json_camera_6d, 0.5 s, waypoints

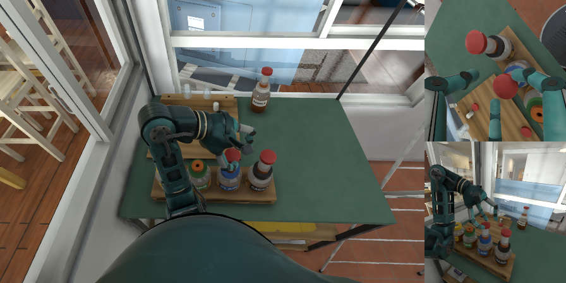R 64 23 548, 47 39 80, -84 48 26, 58, tips 0 -37 152, 33 19 152, -33 19 152. Base. Head -8 55. Camera 714, 0 -57 -82
{"arm": {"position": [0.064, 0.023, 0.548], "rotation": [0.287, 0.785, -0.550, -0.836, 0.485, 0.256], "gripper": 0.058, "thumb": [0.000, -0.037, 0.152], "index": [0.033, 0.019, 0.152], "middle": [-0.033, 0.019, 0.152]}, "base": [0.000, 0.000, 0.000], "head": [-0.140, 0.961]}

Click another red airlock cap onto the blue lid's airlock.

{"arm": {"position": [0.064, 0.019, 0.542], "rotation": [0.286, 0.785, -0.550, -0.837, 0.484, 0.256], "gripper": 0.041, "thumb": [0.000, -0.026, 0.152], "index": [0.024, 0.014, 0.152], "middle": [-0.023, 0.013, 0.152]}, "base": [0.000, 0.000, -0.001], "head": [-0.137, 0.961]}
